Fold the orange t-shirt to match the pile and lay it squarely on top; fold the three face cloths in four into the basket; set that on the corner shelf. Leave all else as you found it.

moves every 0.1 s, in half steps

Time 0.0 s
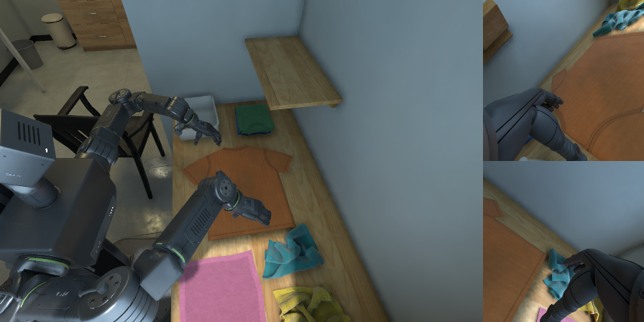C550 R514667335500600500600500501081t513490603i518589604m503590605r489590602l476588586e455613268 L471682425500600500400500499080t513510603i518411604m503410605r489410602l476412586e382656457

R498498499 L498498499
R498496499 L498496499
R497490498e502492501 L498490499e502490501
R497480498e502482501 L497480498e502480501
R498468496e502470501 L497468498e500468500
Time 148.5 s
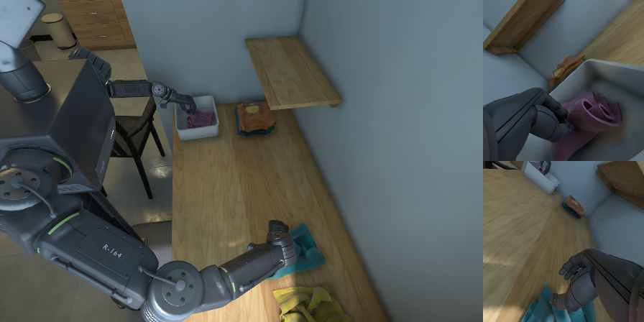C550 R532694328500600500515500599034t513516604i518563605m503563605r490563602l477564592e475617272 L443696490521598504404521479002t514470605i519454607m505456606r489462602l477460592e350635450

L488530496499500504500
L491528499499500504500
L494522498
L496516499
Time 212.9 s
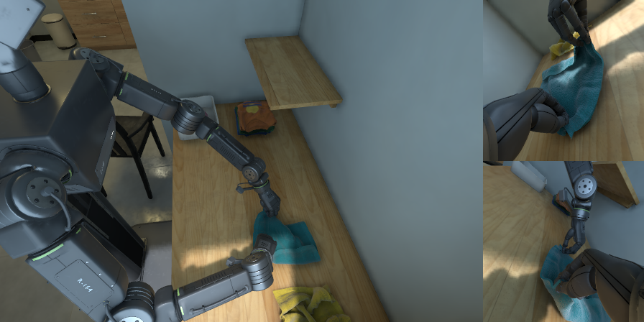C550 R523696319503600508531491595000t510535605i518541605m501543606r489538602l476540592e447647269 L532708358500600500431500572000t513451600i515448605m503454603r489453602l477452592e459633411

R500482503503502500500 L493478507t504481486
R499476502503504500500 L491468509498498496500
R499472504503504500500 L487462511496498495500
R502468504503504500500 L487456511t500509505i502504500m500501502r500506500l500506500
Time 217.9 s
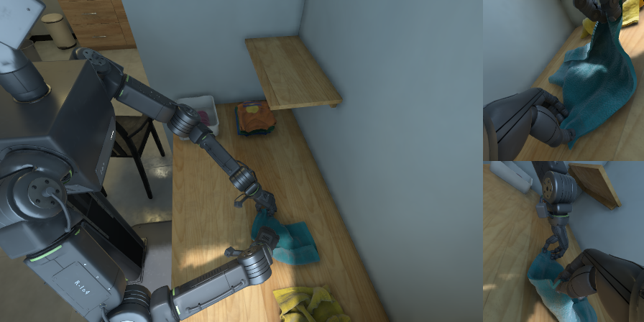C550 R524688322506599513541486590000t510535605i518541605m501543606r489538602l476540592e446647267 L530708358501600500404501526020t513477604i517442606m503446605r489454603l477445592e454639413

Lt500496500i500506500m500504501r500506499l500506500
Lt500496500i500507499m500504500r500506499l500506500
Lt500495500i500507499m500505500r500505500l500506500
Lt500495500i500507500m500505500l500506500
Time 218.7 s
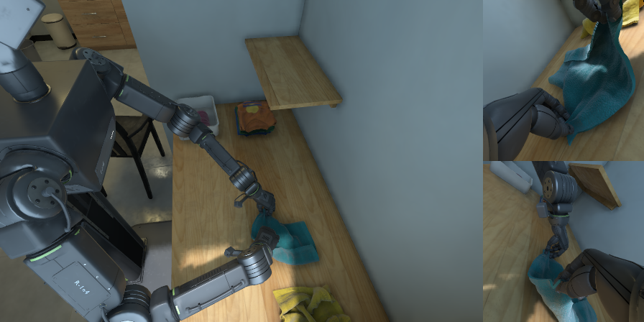C550 R524688322506599513541486590000t510535605i518541605m501543606r489538602l476540592e446647267 L530708358501600500404501526006t513470606i517449606m503453606r489461603l476459591e454639413

Lt501486495i500509498m500504498r500498500l501499500
Lt503473488i499517495m501509496r500499500l501499500
Lt505463478i499523490m501512493
Lt505463478i499522490
hold
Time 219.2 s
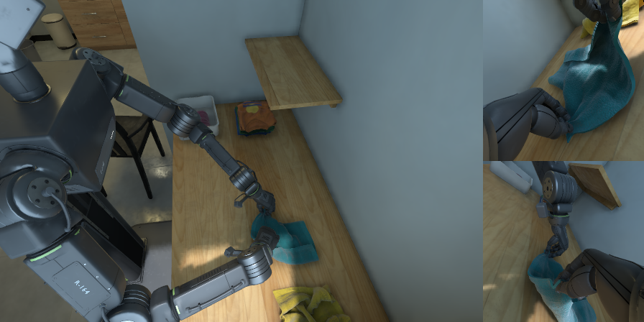C550 R524688322506599513541486590000t510535605i518541605m501543606r489538602l476540592e446647267 L530708358500600500403500526003t512468605i518453606m504453606r489460603l477459592e454639413

Lm500513494
hold
hold
R499498502 L497502505500500500500t505464479
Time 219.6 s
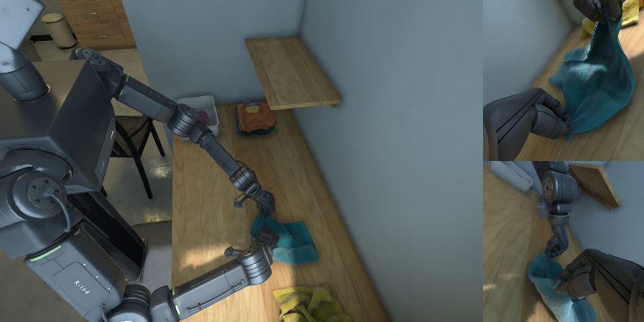C550 R524688322506599513541486590000t510535605i518541605m501543606r489538602l476540592e446647267 L530708358500600500403500526002t513468605i518453606m502453606r489460603l477459592e454639413

R500496500 L497496508
R500492500 L496490509500500497500
R500488500500502500500 L496480509
R500486500 L495470511498500496500l500501500e503492527
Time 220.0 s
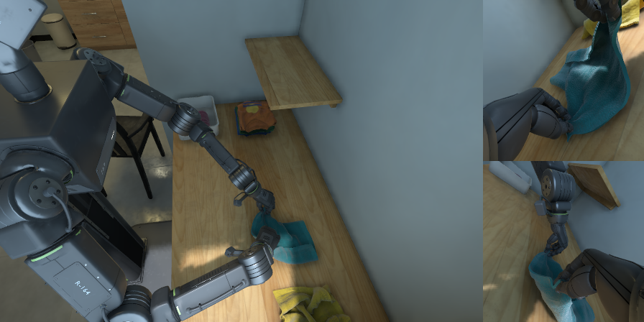C550 R525686322506599513541486590000t510535605i518541605m501543606r489538602l476540592e446646267 L530706359501600500403501526002t513468605i518453606m501453606r489460603l477459592e454640415

R500482500 L493462513499500494500
R502480501503502500500 L492458514499500494500
R502476501 L492454519499500494500
R503474502503504500500 L492450521497500493500
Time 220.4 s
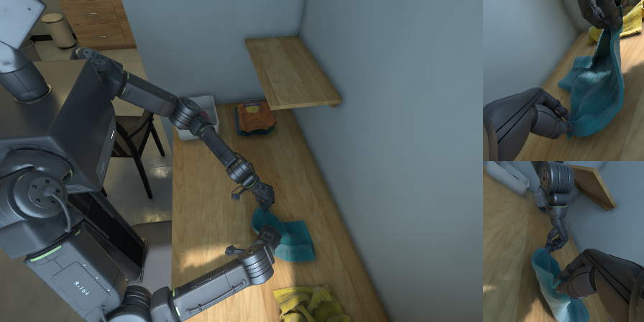C550 R525683322506599514542485589000t510535605i518541605m501543606r489538602l476540592e446646266 L529699362505600499404505526002t513468605i518453606m501453606r489460603l477460592e454638421

R503470502 L491446523497500493500
R503468502501504498500 L490446525497500493500
R504464505502506497500 L490446527499500492500
R504462508505508496500 L491446530497500490500
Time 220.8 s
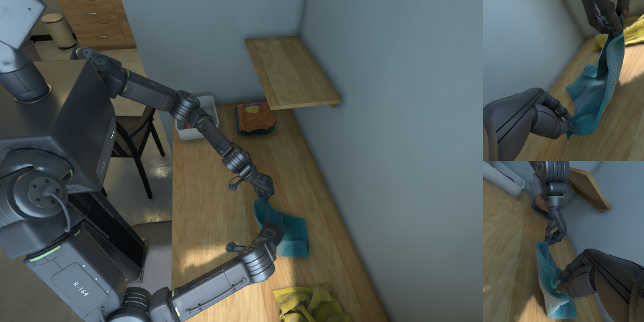C550 R526678322508599515545483588000t510535605i518541605m501543606r489538602l476540592e447645265 L528689366510599498404510526002t513467605i518453606m501453606r489460603l477460592e452637430

R505460511507508497500 L490446532497500490500r500501499e491486547
R504458515507508497500 L488446533497498490500e489484549
R504456518507508497500 L487448535498498489500
R505454523506508495500 L488448538498500489500
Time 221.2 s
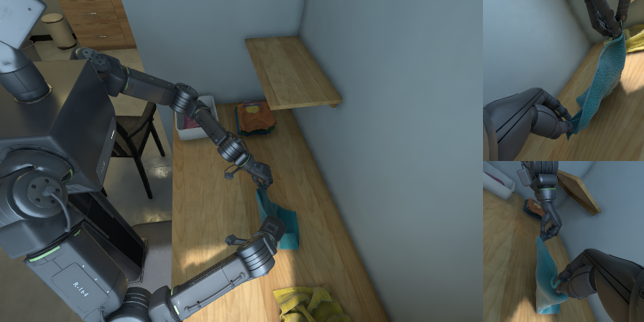C550 R528670325510598518549479585000t510535605i518541605m501543606r489538602l476540592e447644265 L527680372516599496405517525002t513467605i518453606m501453606r489461602l477460592e450635438

R505454523506510495500 L486448540498500489500
R504452525506510495500 L485448541497500490500
R503450527508510496500 L485448541495498489500
R503452527508508496500 L486448540495498489500
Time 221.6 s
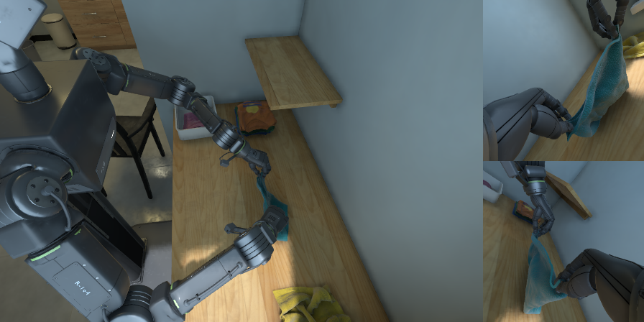C550 R529662329514597522553474581000t510535605i518541605m501543606r489538602l476540592e449644266 L525671379523597494406523524002t513467605i518453606m501453606r489461602l477460592e447632447

R503452527508510496500 L488448538498498489500
R502454528509510494500 L488448538498498489500
R501452530510512493500 L488448538498498489500
R499454532510512493500 L488450538497498490500e483476537
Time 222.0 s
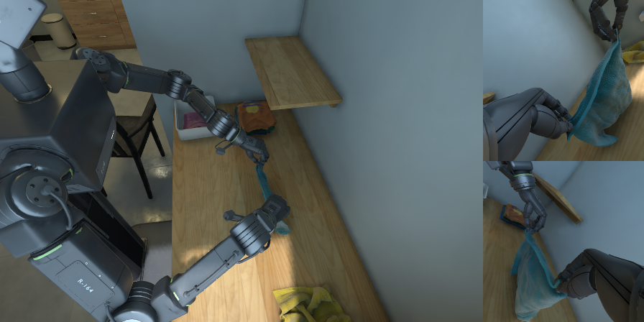C550 R530654334519595526557468576000t510535604i518541605m501543606r489538602l476540592e450644268 L523662385529595493407530522001t513467605i518452606m501453606r489461602l477460592e443630454

R498456530509512491500 L489452536499498492500
R499460529507510493500 L491458533499498492500
R499464526507508493500 L492462529499498492500
R498468523506508495500 L493468524497498493500
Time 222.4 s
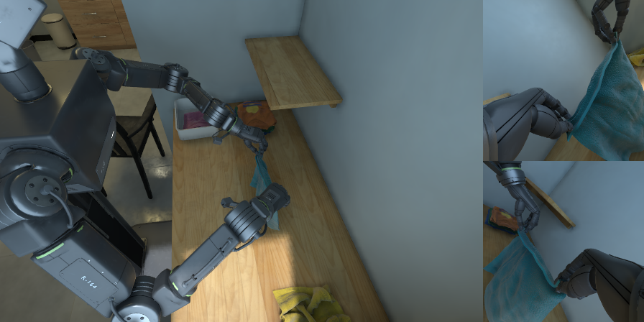C550 R530648339524593528559463571000t510536604i518541605m501543606r489538602l476540592e451645271 L522655390533594492408534521001t513467605i518452606m501453606r489461602l477460592e440626459

R496472519505508496500 L492472521499498494500
R497478515505506496500 L493478517
R496484512 L493484513500498497500
L497490508
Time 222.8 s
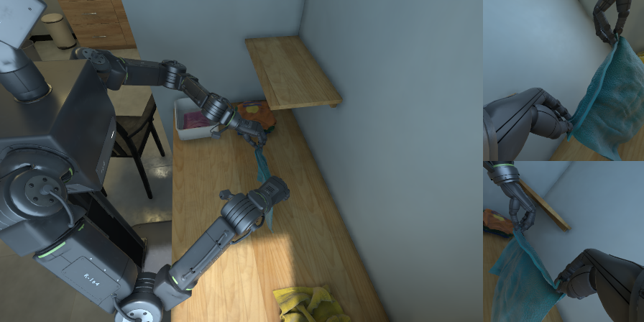C550 R530644343527591530561459568000t510536604i518541605m501543606r489538602l476540592e452646273 L521651394536593492409537520001t513466605i518452606m501452606r489461602l477460592e438625462

hold
R498498499
R498498499
hold
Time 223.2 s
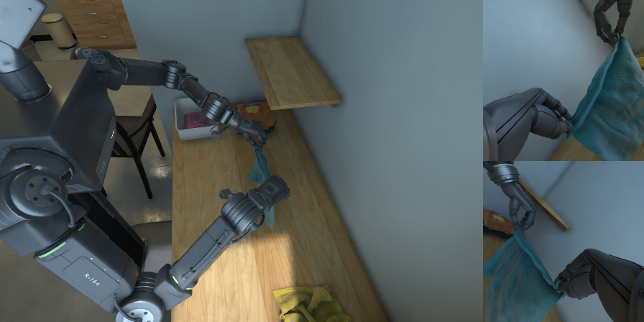C550 R530643343527591530561459568000t510536604i518541605m501543606r489538602l476540592e452646273 L521651394536593492409537519001t513466605i518452606m501452606r489461602l477460592e438625462

hold
hold
hold
L498500499
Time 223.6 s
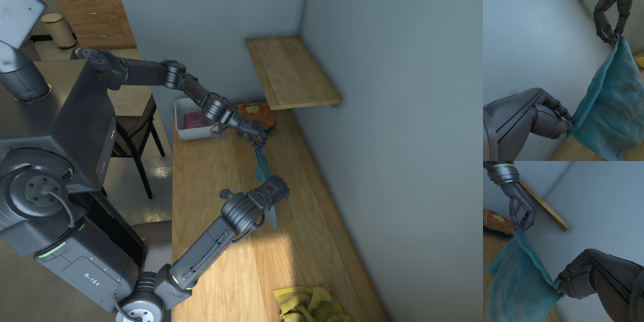C550 R530643343527591530561459568000t510536604i518541605m501543606r489538602l476540592e452646273 L521651394536593492409537519001t513466605i518452606m501452606r489461602l477460592e438625462

hold
hold
hold
hold
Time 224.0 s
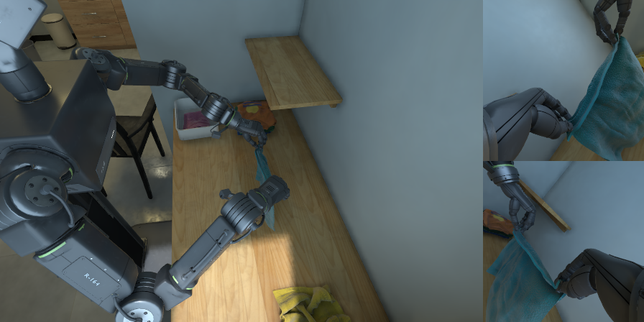C550 R530643343527591530561459568000t510536604i518541605m501543606r489538602l476540592e452646273 L522651394536593492409537519001t513466605i518452606m501452606r489461602l477460592e438625462

hold
hold
hold
hold
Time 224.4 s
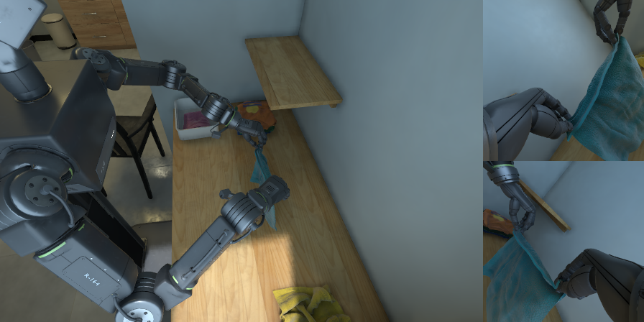C550 R530643343527591530561459568000t510536604i518541605m501543606r489538602l476540592e452646273 L522651394536593492409537519001t513466605i518452606m501452606r489461602l477460592e438625462

hold
hold
hold
hold
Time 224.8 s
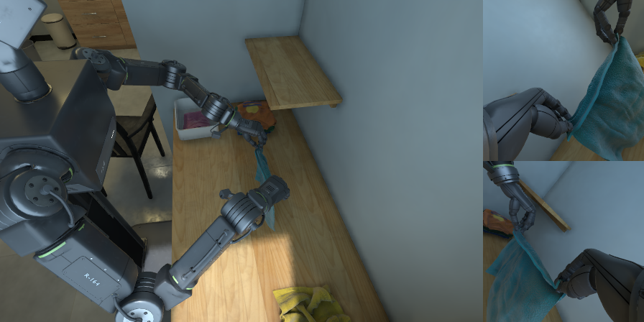C550 R530643343527591530561459568000t510536604i518541605m501543606r489538602l476540592e452646273 L522651394536593492409537519001t513466605i518452606m501452606r489461602l477460592e438625462

hold
hold
hold
hold
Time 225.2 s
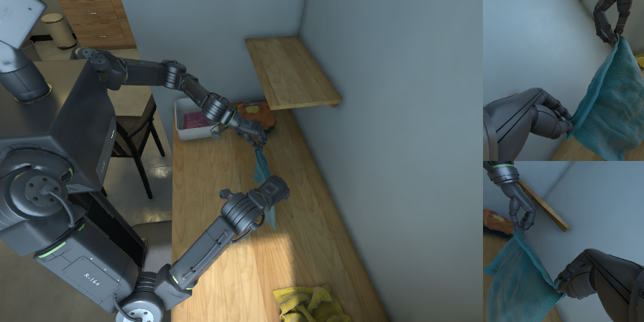C550 R530643343527591530561459568000t510536604i518541605m501543606r489538602l476540592e452646273 L522651394536593492409537519001t513466605i518452606m501452606r489461602l477460592e438625462

hold
hold
hold
hold
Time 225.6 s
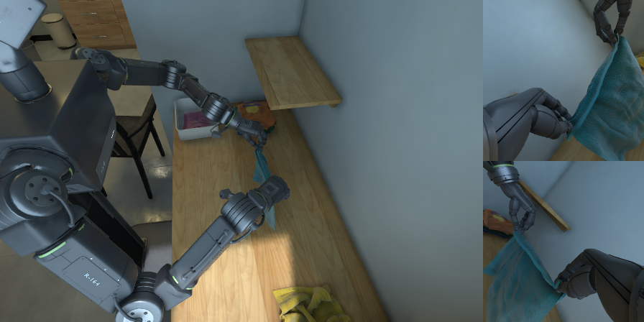C550 R530643343527591530561459568000t510536604i518541605m501543606r489538602l476540592e452646273 L522651394536593492409537519001t513466605i518452606m501452606r489461602l477460592e438625462

hold
hold
R500506497 L498504499
R502512497499502502500 L500510500
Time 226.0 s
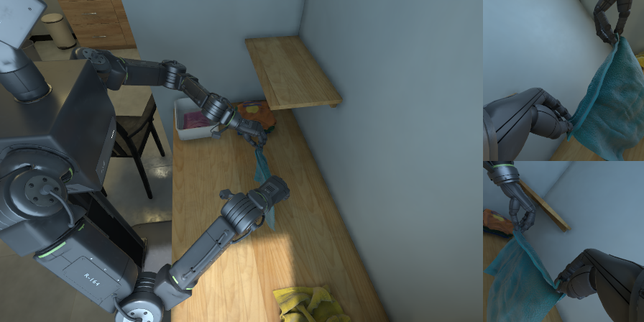C550 R530644343527591530561459568000t510536604i518541605m501543606r489538602l476540592e452646273 L522651394536593492409537519001t513466605i518452606m501452606r489461602l477460592e438625462

R504520498 L503520500500500503500
R504526498496500502500 L503524502
R501528498496500502500 L502528501502500504500
R497528498496500502500 L497526500502500504500
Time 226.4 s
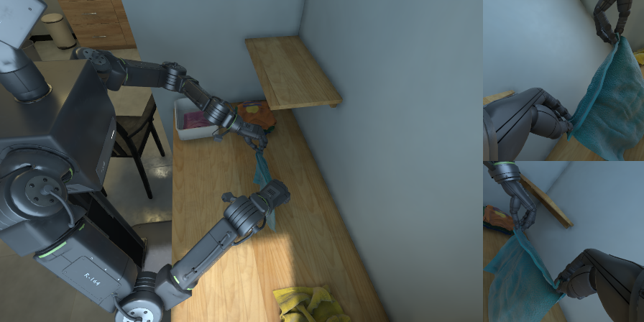C550 R531649342526592528562462568000t510536604i518541605m501543607r489538602l476540592e451647274 L522656394534594493409535520001t513466605i518452606m501452606r489461602l477460592e438626461

R485524497498500503500 L488524499502500504500
R470520493498500503500 L476520495500502503500
R453516491496500502500 L457516491500502503500
R438516487496500502500 L443514491499502504500e479504512
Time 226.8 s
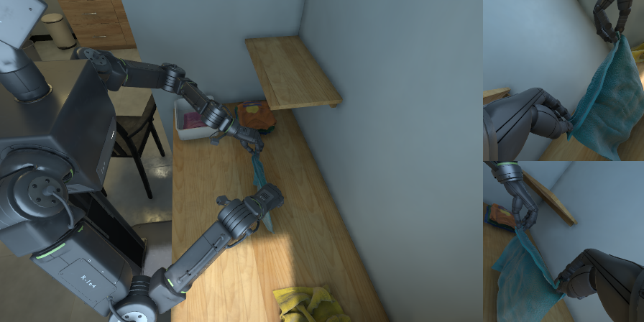C550 R526653341524593527563464569000t510536604i518541605m501543607r489538602l476540592e448648272 L518660393532594493408533520001t513466605i518452606m501453606r489461602l477460592e436628461

R430516487496500502500 L434514489501502506500e477502515
R430518487498500503500 L434516489
R435522488498500503500 L439520489502502504500
R441526490497500505500 L445524490501504506500
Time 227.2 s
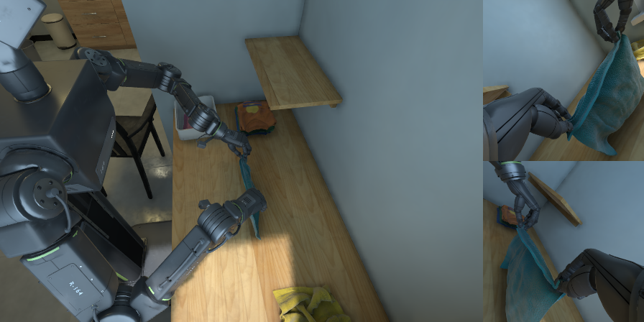C550 R514656339523594525563466570000t510536604i518541605m501543607r489538602l476540592e439650267 L507663391530595493407531522001t513467605i518452606m501453606r489461602l477460592e432629464

R444528489495500504500e456510486 L450528491501504506500
R445530490495500504500 L451530492503504507500
R447532492495500504500 L453532491
R448534490 L453534491501502506500
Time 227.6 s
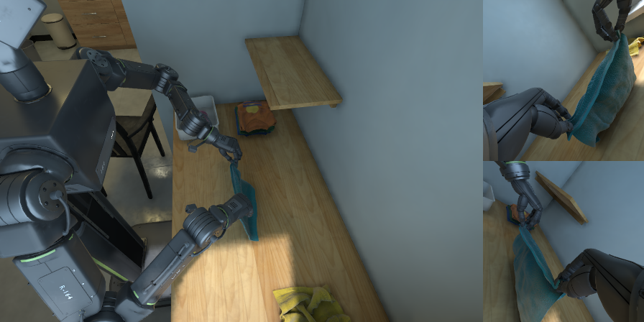C550 R505662338521595523564469570000t510536604i518541605m501543607r489538602l476540592e431652264 L499668390527596493407528524001t513467605i518452606m501453606r489461602l477460592e428631464

R450536491497500505500 L453536491501502506500
R450538491497500505500 L454536492501504506500
R450538491497500505500 L456536493503504507500
R451538492495500504500 L456536493
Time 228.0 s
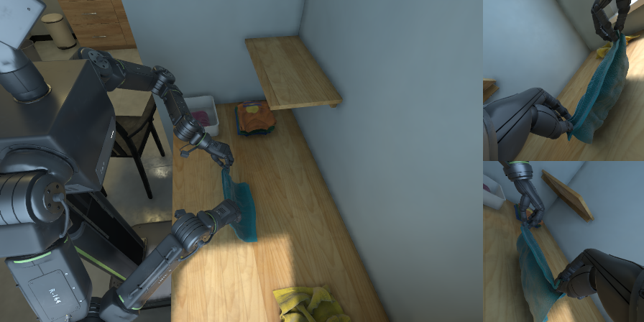C550 R498668336519596521565472571000t510536604i518541605m501543607r489538602l476540592e422652261 L492674388524597493407525525001t513467605i518452606m501453606r489461602l477460592e424634465

R453538491495500504500 L456536493501502506500e483510500
R453540491495500504500 L456538493501500506500e484510498
R454540492495500504500 L460536494501500506500
R459538493495500504500 L462536495501502506500
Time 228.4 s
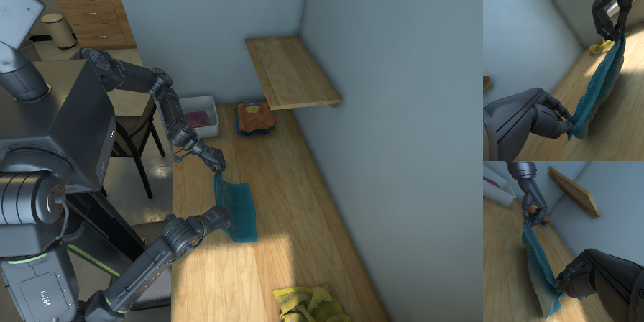C550 R489675335517597518565475572000t510536604i518540605m501543607r489538602l476540592e415652260 L484681387521598494406522526001t513467605i518452606m501453606r489461602l477460592e420636464

R463536493 L465534494502502504500
R467532494498500503500 L469530495502502504500
R472528495498500503500 L474526496502500504500
R476522495 L478522496
